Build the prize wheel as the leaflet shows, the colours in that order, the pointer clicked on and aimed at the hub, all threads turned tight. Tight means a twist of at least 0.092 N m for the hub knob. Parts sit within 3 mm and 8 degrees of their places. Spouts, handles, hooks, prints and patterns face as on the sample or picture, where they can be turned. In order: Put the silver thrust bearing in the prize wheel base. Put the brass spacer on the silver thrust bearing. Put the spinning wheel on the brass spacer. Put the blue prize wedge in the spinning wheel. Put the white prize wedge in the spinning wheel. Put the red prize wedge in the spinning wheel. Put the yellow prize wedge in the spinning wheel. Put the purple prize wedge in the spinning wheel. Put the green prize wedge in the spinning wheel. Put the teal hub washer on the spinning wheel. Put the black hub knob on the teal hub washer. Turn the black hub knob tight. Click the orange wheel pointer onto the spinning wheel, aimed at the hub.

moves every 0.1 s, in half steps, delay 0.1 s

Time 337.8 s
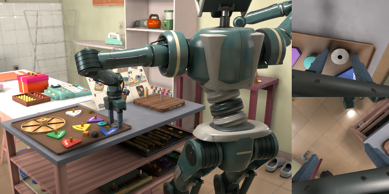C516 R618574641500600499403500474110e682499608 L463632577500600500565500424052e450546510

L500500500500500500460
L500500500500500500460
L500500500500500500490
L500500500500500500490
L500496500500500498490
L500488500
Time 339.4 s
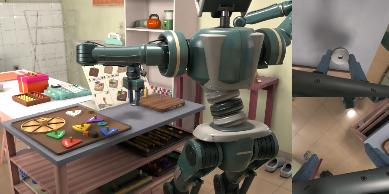C516 R618574641500600499403500474110e682499608 L486614610500600499565499424040e442545546

L578470610
L576472610
L576472610
L576474612
L572476604502500502500
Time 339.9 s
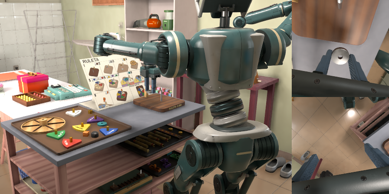C516 R618574641500600500403500474110e682499608 L507606639501600499565499424040e453540583

L564480591
L547484567
L527490541
L510494518
hold
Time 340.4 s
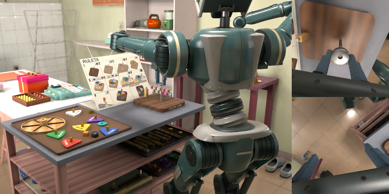C516 R618574641500600499403500474110e682499608 L521602657500600500566500424040e470539602

hold
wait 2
L502504502
L506508504
L506512504
L502516504
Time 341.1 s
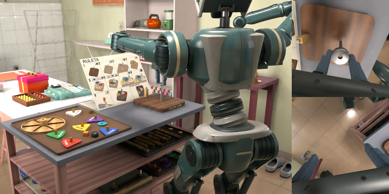C516 R618574641500600499403500474110e682499608 L521603658500600500565500424040e471539603

L500516502500500498500
L500516500
L500516500
L500520500e502504502
L500526500e504506504
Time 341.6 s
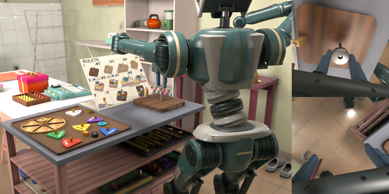C516 R618574641500600499403500474110e682499608 L522607658501600500565500424040e471542603

L500534498e504512504
L500538500
L502538500
L502536500
L500538498
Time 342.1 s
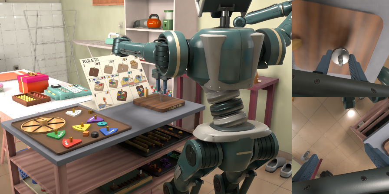C516 R618574641500600499403500474110e682499608 L522616658501600500565499424040e472545604

L500538500
L500536500
L500526500
L500512500
hold
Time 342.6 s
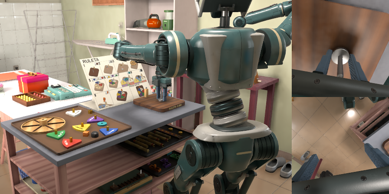C516 R618574641500600499403500474110e682499608 L522625658501600500565500424040e473550604

hold
hold
L500500500500500500511
hold
hold
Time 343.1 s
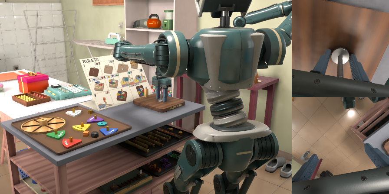C516 R618574641500600499403500474110e682499608 L522626658501600500565500424051e473550604

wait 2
L500498500
L500494500
L500488500
L492484496
L478480492
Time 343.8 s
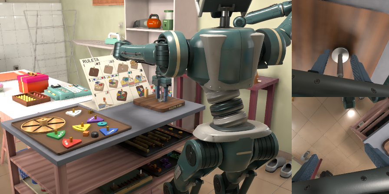C516 R618574641500600499403500474110e682499608 L522624658501600500565500424051e473549604

L452480479
L423486464500498500500
L399494448
L387498438500498500500
L385502434498496500500e434490407
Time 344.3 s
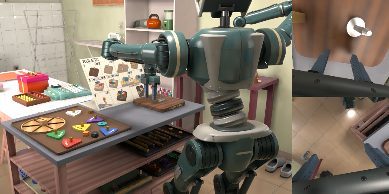C516 R618574641500600499403499474110e682499608 L500620648501600501566500425051e457546588

L383504432e444490405
L381506431
L381506435500498500500
L379508439500496502500
L375508447
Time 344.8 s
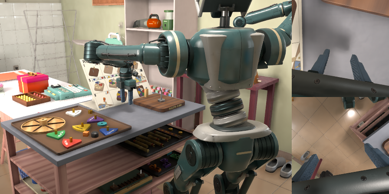C516 R618574641500600499403499474110e682499608 L467622630500600501568500427051e444546561

L373508457498496500500
L369508467
L374508479
L388506492500498502500e498496500
L416506498
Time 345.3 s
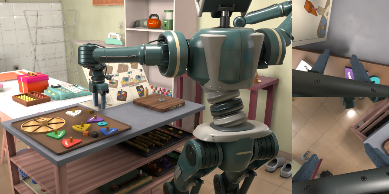C516 R618574641500600499403500474110e682499608 L437624623501600500570499428051e442547551

L450502503
L478502502
hold
hold
hold
L500502502500500500489
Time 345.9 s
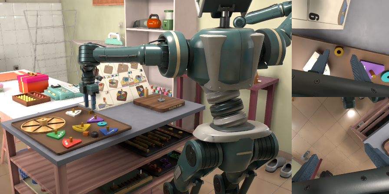C516 R618574641500600499403500474110e682499608 L427624623500600500570500429051e443546553

L498506504
L498512506
L498518506
L498522504
L498522500
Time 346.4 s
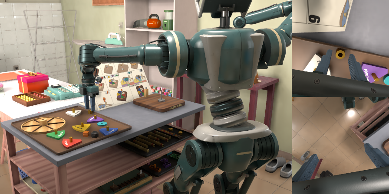C516 R618574641500600499403500474110e682499608 L426628624500600500570500429040e443548555

L500516500
L500510500
L500504500
hold
hold
L500500500500500500460
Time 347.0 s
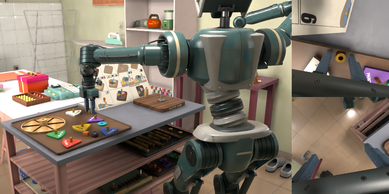C516 R618574641500600499403500474110e682499608 L426631624500600500570500429040e443548556

hold
hold
hold
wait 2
L500496500
L500488500
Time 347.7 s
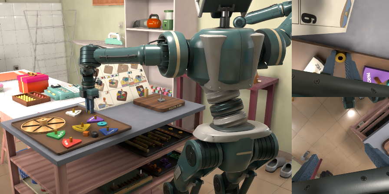C516 R618574641500600499403500474110e682499608 L426631624500600500570500429022e443548556

L506476500
L516464502
L544460505
L578462510
L608466516
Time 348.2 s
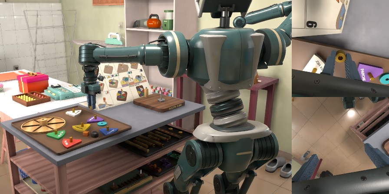C516 R618574641500600499403500474110e682499608 L431624624500600500570500429022e443546553

L626468521
L633470527e507488536
L635470533e511484554
L633472539e517486570
L631472545e524488583
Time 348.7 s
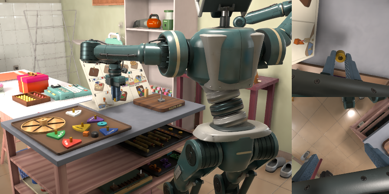C516 R618574641500600499403500474110e682499608 L464615630500600500570500429022e444543560

L629472551e532486589
L625474557e544486597
L625474563e554486599
L621474569502498500500
L613476566
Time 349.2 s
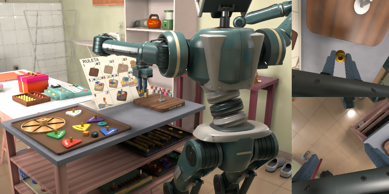C516 R618574641500600499403500474110e682499608 L498608644500600499570500429022e454540585

L599478562
L571482550
L541488531
L518492512
hold
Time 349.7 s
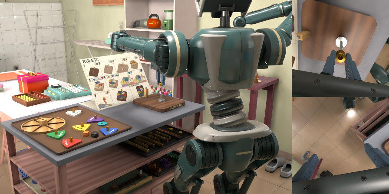C516 R618574641500600499403500474110e682499608 L522602658500600500571500429022e471538603

hold
hold
hold
L498504502
L498506502498500500500
L500510502
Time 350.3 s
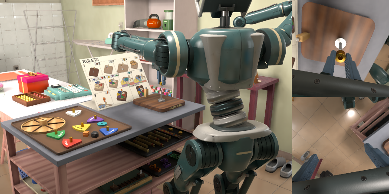C516 R618574641500600499403500474110e682499608 L521602658500600500571500429022e471538603

L502512500
L500514500
L500514500
L500516500
L500522500
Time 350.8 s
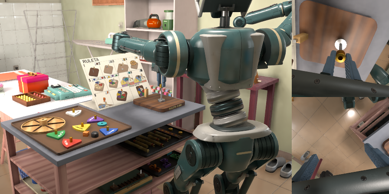C516 R618574640500600500403500474110e682499608 L521606659500600499571499429022e472540604

L500530500
L500538500
L500552502
L500546502
L500542502
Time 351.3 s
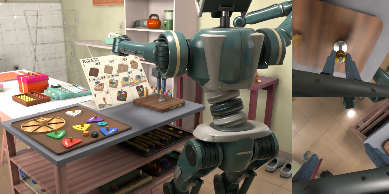C516 R618574641500600499403500474110e682499608 L521616658500600499571499429022e472546604

L500540502
L500526502
L500512502
L500504502
hold
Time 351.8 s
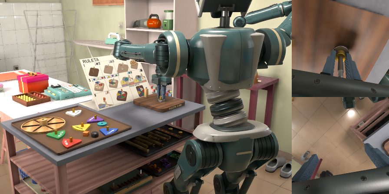C516 R618574641500600499403500474110e682499608 L521623658500600499571499429022e473549604

hold
L500500502500500500529
hold
hold
hold
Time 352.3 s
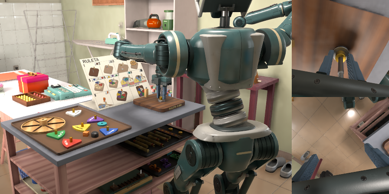C516 R618574641500600499403500474110e682499608 L521623659500600499571499429036e473549605

hold
hold
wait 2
L500498498
L496496498e496490498
Re500498500 L488494494
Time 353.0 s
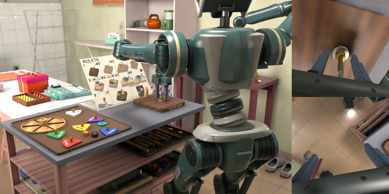C516 R618574641500600499403500474110e682499608 L521623658500600499571499429051e473549605

L466494479
L441494465
L415498450
L399494442
L389496436
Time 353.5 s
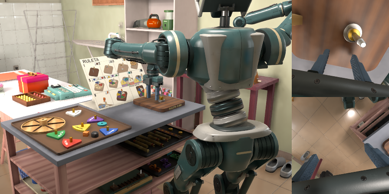C516 R618575641500600499403499474110e682499608 L503621648500600500571500429051e459545591

L387496436
L389498438
L387498436
L389498436
L389498436
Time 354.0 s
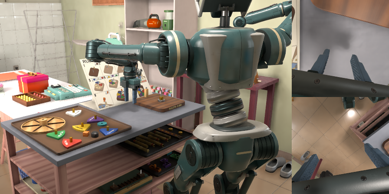C516 R618574641500600499403499474110e682499608 L476620633500600500571500429051e447545570

L387500436
L389500438
L387500436
L387498436500500500500
L387498436
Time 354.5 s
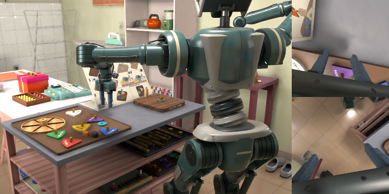C516 R618574641500600499403499474110e682499608 L442620614500600500571500429051e442546541

L389500438
L387502438
L387500436
L387500436
L387502436
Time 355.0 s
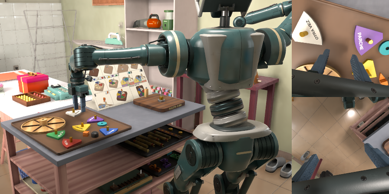C516 R618574641500600499403500474110e682499608 L415620599501600500571500429051e443546532

L387502438
L389502440
L401502444
Re498500500 L415500452e495500542
L445500471
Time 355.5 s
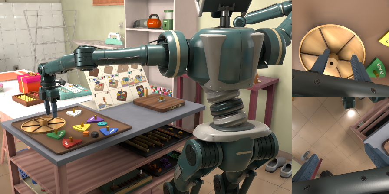C516 R618574641500600499403500474110e682499608 L387621582501600500571500430051e443547535

L470498487
L490502494
hold
hold
hold
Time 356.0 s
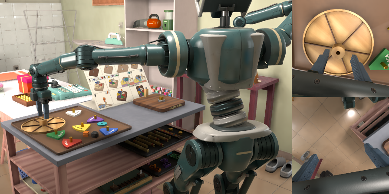C516 R618574641500600499403500474110e682499608 L381621580500600500571500429051e442547540

L498502502
L494506504
L494516504
L494524504502500500500
L496526502
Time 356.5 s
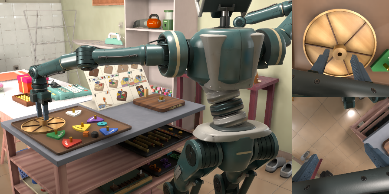C516 R618574641500600499403500474110e682499608 L380623580500600501571500429051e442548542

L500524502
L502518502
L500512500
hold
L500502500
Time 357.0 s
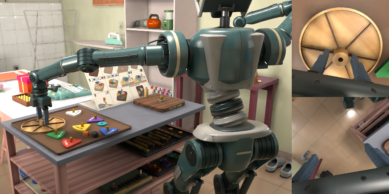C516 R618574641500600499403500474110e682499608 L380628581500600501571501429051e442550545

hold
hold
L500500500500500500460
L500500500500500500460
L500500500500500500460
L500500498500500500463
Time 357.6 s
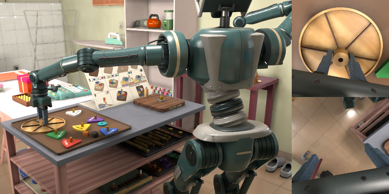C516 R618574641500600499403500474110e682499608 L380628581500600501571501429035e442550545

hold
hold
L500498500
L500492500
L500482502
L508470504
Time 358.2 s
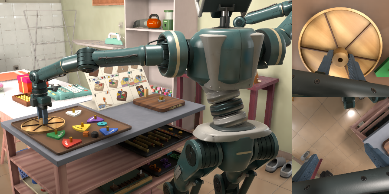C516 R618574641500600499403500474110e682499608 L380627581500600501571501429035e442549544

L522460508
L552460519
L579466530
L603470538
L615472544500502498500
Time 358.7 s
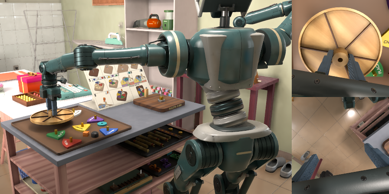C516 R618574641500600499403500474110e682499608 L392618585499600501571501429035e443546533

L619474549
L621476553
L621476553
L621478555
L619478557500502498500
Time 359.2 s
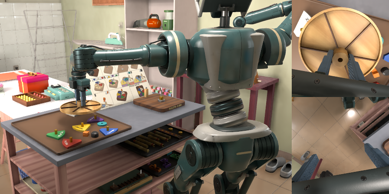C516 R618574641500600499403500474110e682499608 L424611598499600501570501429035e444546525

L617478558
L615478558
Re500500500 L615478560e493484570
L615480562498502500500
L611478564
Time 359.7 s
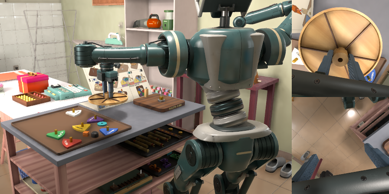C516 R618574641500600499403500474110e682499608 L455605614500600501570501428035e442544537

L609482564
L607480568
L607482568502502498500e524482605
L607482570e534478607
L604486572e546480611
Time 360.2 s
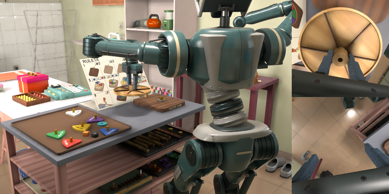C516 R618574641500600500403500474110e682499608 L488599634500600500568500427035e447538570

L602490574500500500500
L602496576500502500500
L600500576
L591504570
L573506560
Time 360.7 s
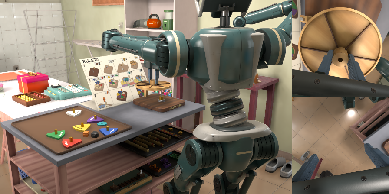C516 R618574641500600499403500474110e682499608 L513598651500600499568500427035e461536593

L547506539
L524504521
hold
L500500502
hold
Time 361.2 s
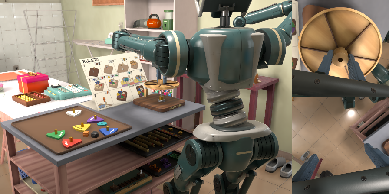C516 R618574641500600499403500474110e682499608 L522600659500600500568500427035e471537603

hold
L500502500
L500504500
L500508500
L500512500
L500514500
L500514500
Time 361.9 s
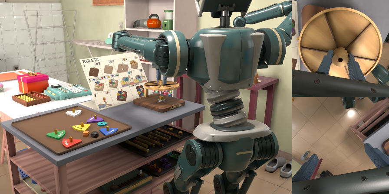C516 R618574641500600499403500474110e682499608 L522602659500600500568500427035e471538603

L500514500
L500520500
L500528500
L500538500
L500550502500502500500e506518506
